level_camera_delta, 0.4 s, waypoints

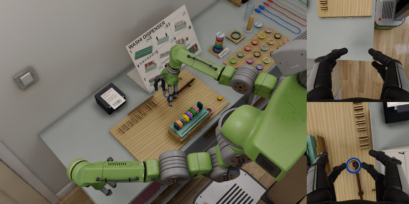R -12 1340 906, -30 94 -17, -58 -3 81, 99, tips 18 -81 144, 18 35 147, -18 15 148, -18 -38 147. L -253 1255 433, 12 97 23, 68 9 -73, 49, tips 18 33 146, 18 -33 147, -18 -66 146, -18 46 147. Base. Camera 1462, -4 84 54, 100 5 0

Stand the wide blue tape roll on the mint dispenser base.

R529474425534495456499t500500500i500500500m500488496r500512498 L500500501500500500499t500500500i500499500r500501500 B501499500
